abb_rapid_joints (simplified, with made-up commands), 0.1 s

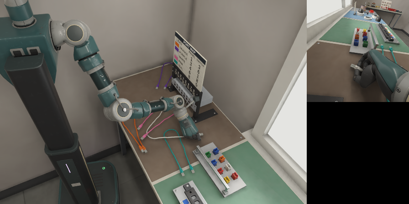R joints -34 17 59 72 -10 -70 138, -112 -671 825, -1 -47 -88, -100 -4 3, 2, tips 18 34 107, 18 58 109, 6 45 62, -10 44 55, -22 43 50. Torso joints 879. Base. Camera -835 -306 1908, 67 -12 -73, -18 -98 0
MoveAbsJ [-34.1,17.0,59.0,71.6,-9.9,-69.5,137.5], v10, fine, tool0;
g_MoveTo 2.1;
Set_thumb [18.2,34.2,107.1];
Set_index [18.2,57.6,108.6];
Set_middle [6.3,44.9,61.9];
Set_ring [-10.2,43.5,55.2];
Set_little [-22.3,42.6,50.2];
Set_torso [879.5];
Set_base [0.0,0.0,0.0];

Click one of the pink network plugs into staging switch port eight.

MoveAbsJ [-33.6,17.1,58.7,70.5,-10.3,-68.8,137.8], v50, fine, tool0;
g_MoveTo 0.0;
Set_thumb [18.5,44.3,102.0];
Set_index [20.3,46.6,102.4];
Set_middle [6.3,44.8,61.9];
Set_ring [-10.4,43.7,55.0];
Set_little [-21.9,42.6,50.1];
